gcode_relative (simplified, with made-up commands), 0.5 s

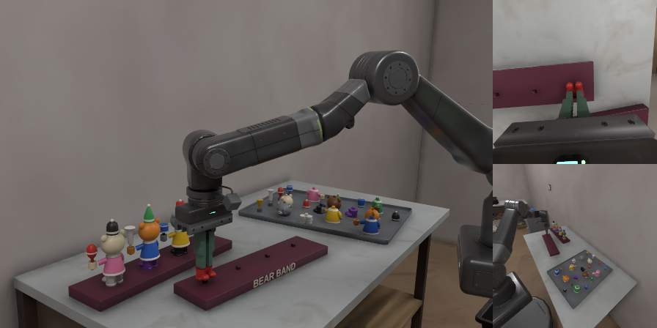R 657 409 73, 0 0 -100, 38 93 0, 7. Base. Camera 254 1192 458, 37 -91 -21, -93 -38 2

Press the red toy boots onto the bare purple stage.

G91 G1 X-1.3 Y-1.8 Z-12.6 A0.0 B0.0 C0.0 S0.3
